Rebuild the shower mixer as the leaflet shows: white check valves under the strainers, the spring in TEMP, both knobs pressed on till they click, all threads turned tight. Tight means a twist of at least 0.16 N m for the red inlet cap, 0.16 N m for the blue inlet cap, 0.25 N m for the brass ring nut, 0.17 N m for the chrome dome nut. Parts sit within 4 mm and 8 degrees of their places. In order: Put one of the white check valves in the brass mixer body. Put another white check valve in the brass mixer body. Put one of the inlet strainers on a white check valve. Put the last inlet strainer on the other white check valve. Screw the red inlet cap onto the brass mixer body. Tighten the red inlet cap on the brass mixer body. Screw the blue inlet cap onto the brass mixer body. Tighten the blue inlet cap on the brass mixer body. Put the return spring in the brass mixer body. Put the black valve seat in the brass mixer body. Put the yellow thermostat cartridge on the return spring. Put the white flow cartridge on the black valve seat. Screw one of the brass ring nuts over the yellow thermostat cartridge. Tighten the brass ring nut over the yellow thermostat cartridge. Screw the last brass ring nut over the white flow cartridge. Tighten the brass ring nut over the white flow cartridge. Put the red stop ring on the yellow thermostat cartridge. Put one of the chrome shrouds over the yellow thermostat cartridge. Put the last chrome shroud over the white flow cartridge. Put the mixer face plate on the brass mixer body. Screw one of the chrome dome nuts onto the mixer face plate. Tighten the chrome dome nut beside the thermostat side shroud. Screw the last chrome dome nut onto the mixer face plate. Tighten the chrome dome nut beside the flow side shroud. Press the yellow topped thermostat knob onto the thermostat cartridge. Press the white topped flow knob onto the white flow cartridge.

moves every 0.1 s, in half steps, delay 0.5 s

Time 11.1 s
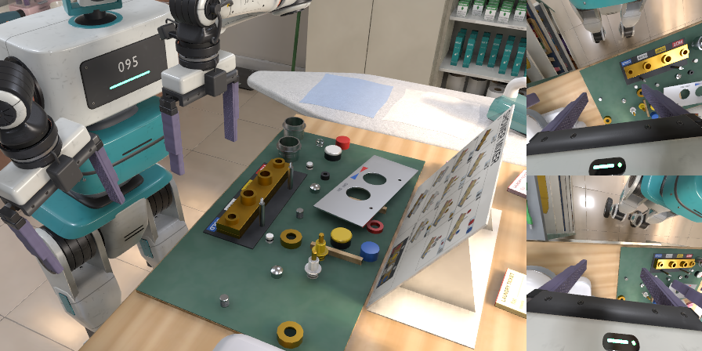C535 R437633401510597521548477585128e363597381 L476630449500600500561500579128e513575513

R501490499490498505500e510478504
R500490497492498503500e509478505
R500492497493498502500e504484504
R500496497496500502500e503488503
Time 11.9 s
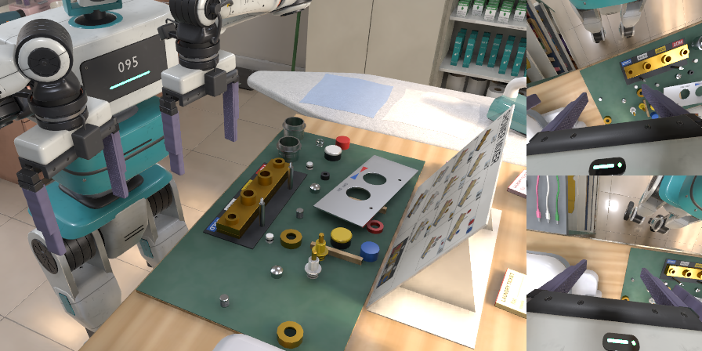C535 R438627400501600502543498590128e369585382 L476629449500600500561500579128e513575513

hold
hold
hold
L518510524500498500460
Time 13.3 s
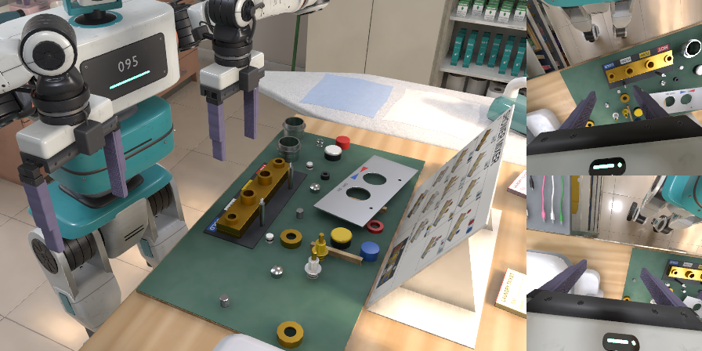C535 R438627400500600500543500590128e369584383 L492639471500600499556501583067e527584541

L562546587501494499500e479538602
L562544587501494499500e470534599
L563544586500494500500e463534593
L563546586501494501500e458528586
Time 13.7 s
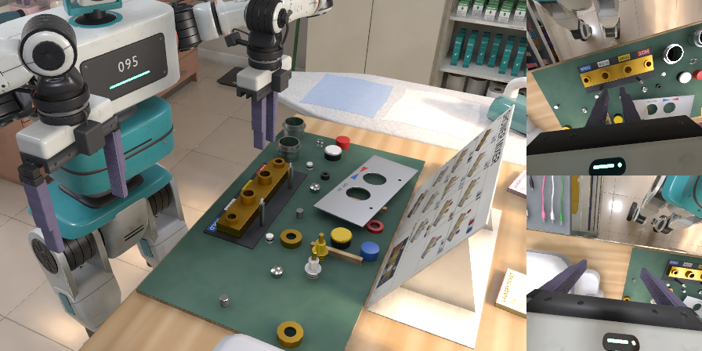C535 R438627400500600500543500590128e370584383 L506649491500600499552501585027e529593565

L559548582501494499500
L542556559501494499500
L523558534501494499500
L509538514
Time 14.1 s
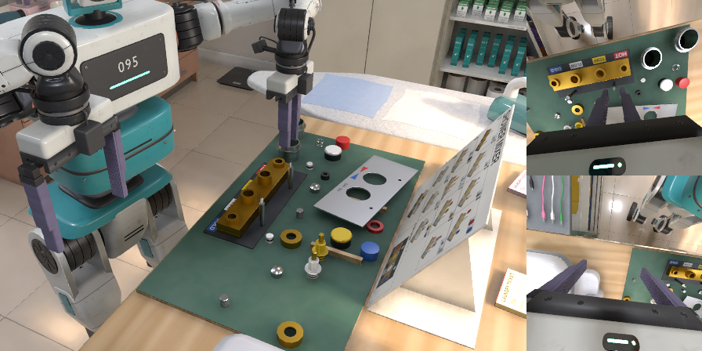C535 R438627400500600500543500590128e370584383 L519659510500600499548501588027e522601587

hold
hold
hold
hold
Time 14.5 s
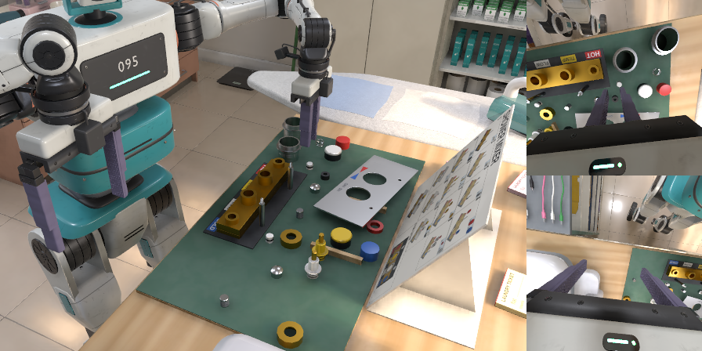C535 R438627400500600500543500590128e370584383 L530671525499600499544501590027e515605599

hold
L501500499
hold
hold
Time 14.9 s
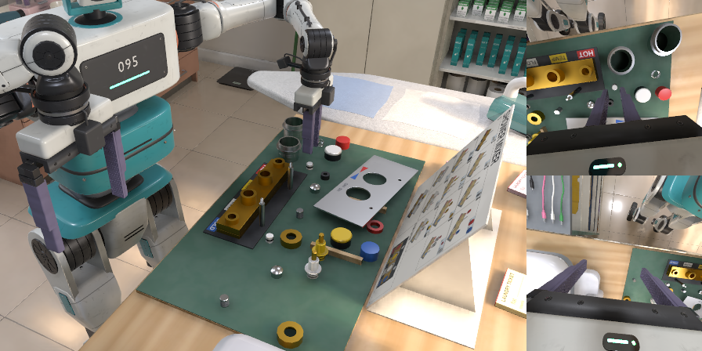C535 R438627400500600500543500590128e370584383 L531674526500600500544500590027e515606600

hold
L500512500
L501526501
L501542501
L500550500
L499542499
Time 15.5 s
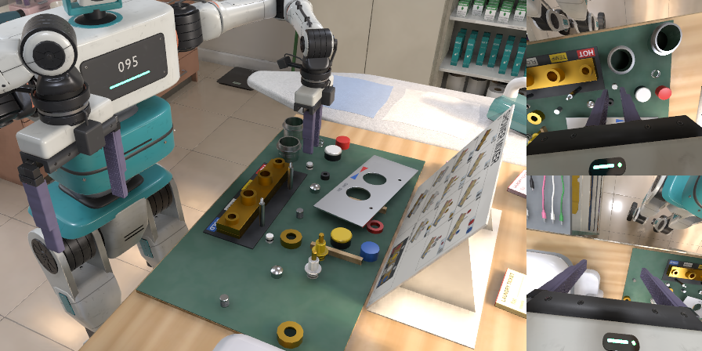C535 R438627400500600500543500590128e370584383 L531674526500600500544500590027e515606599

L500528500
L500514500
L500504500
hold
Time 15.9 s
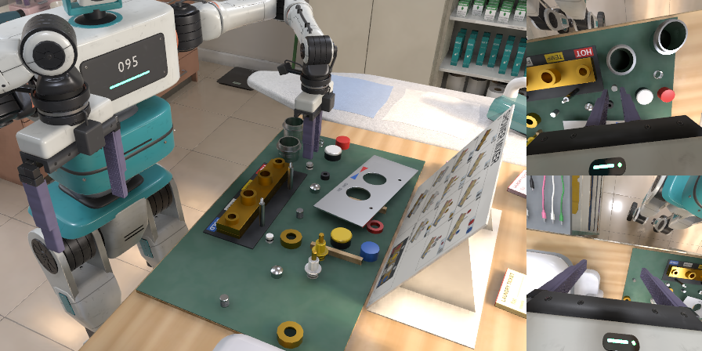C535 R438627400500600500543500590128e370584383 L531681526500600500544500590027e515607599

hold
L500500500500500500473
hold
hold
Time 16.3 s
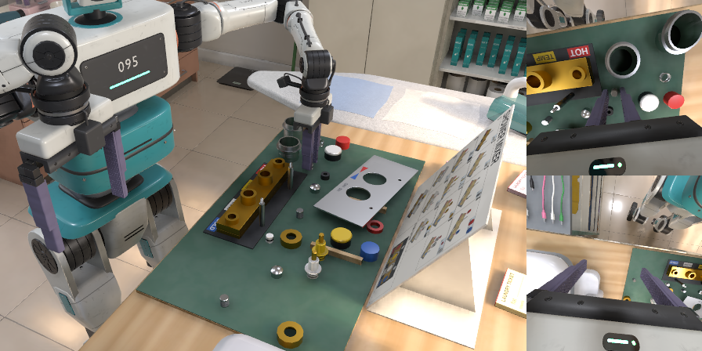C535 R438627400500600500543500590128e370584383 L531686526500600500544500590027e515608599

hold
hold
hold
hold
hold
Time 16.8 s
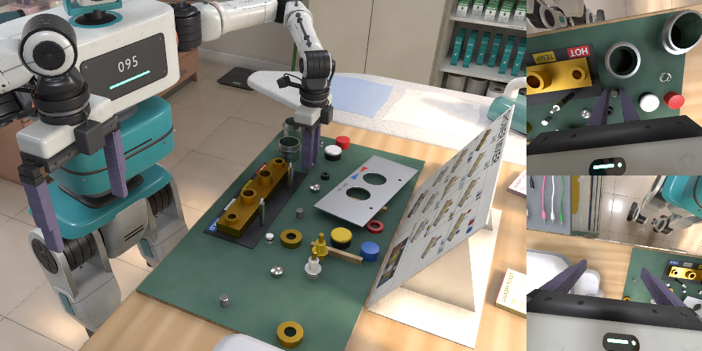C535 R438627400500600500543500590128e370584383 L531686526500600500544500590015e515608599

L490470496
L475444492
L451436480
L426446472
L422470471501500501500
L433494476e518490471
L459502485
